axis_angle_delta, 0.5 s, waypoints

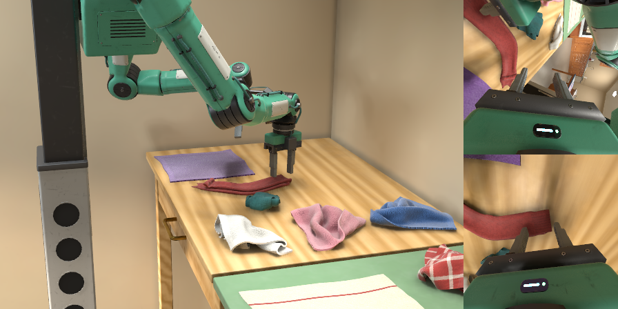R 524 104 182, -2 -2 -100, 93 36 -3, 55. L 385 130 323, -28 -77 -57, -34 -48 81, 55. Base. Camera -136 -1748 846, 25 92 -30, 97 -26 0

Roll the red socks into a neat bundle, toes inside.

right position: -0.4 0.1 -2.4; rotation: 0.87 -0.49 0.01 0.6
left position: 0.0 -0.1 0.0
base: 0.0 0.0 0.0
